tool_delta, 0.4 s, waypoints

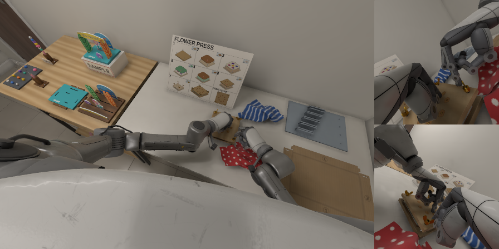R 244 682 302, -23 87 43, -27 -48 83, 0, tips 23 48 87, 18 53 135, 7 47 80, -11 43 72. L 213 692 364, 44 87 23, -69 49 -54, 0, tips 23 -48 87, 19 -52 135, 7 -47 80, -11 -43 72. Base. Camera 736, 0 88 47, 100 0 0

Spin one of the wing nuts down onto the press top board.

R510481490500500500500t500500501i499500500m500500500r500500500 L499504507500500498500t500500500i500500500m500500500r500500500 B500500500
